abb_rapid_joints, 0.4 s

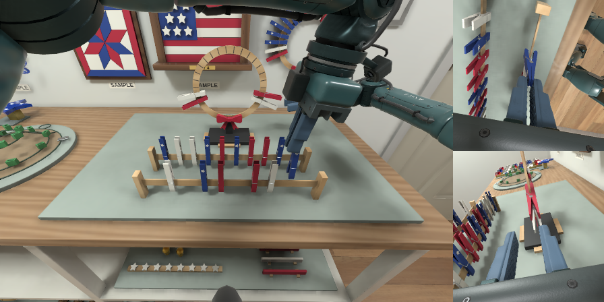R joints 92 38 -96 46 -5 81 -91, 609 -177 980, 1 99 -17, 100 -1 0, 28. L joints 133 -15 -109 64 -43 94 -21, 385 -117 1002, 1 16 -99, -100 1 0, 6. Torso joints 241. Base. Camera 116 0 1184, 80 0 -60, 0 -100 0
T_ROB_R: MoveAbsJ [92.3,37.7,-96.0,45.7,-5.2,81.4,-90.5], vmax, fine, tool0;
T_ROB_R: g_MoveTo 27.7;
T_ROB_L: MoveAbsJ [133.3,-15.3,-108.6,63.8,-42.7,94.2,-20.9], vmax, fine, tool0;
T_ROB_L: g_MoveTo 5.7;
Set_torso [240.8];
Set_base [0.0,0.0,0.0];

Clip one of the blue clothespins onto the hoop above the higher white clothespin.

T_ROB_R: MoveAbsJ [104.3,46.1,-103.0,70.4,-20.2,69.4,-77.9], vmax, fine, tool0;
T_ROB_L: MoveAbsJ [134.8,2.4,-106.3,72.2,-40.0,85.6,-26.5], vmax, fine, tool0;
T_ROB_L: g_MoveTo 0.0;
Set_torso [242.1];
Set_base [0.0,0.1,0.0];
